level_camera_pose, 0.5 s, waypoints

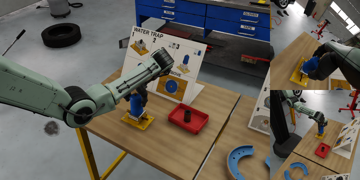R -43 704 811, 1 100 1, -77 0 63, 59, tips 20 17 149, 31 94 150, 8 95 150, -13 49 80. Camera 824, -4 62 78, 100 7 0
R489676453501600501423500563059t500500500i500500500m500500500r500500500

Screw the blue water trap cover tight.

R489676453500600500410500544033t500503500i500492500m500490500r499500500
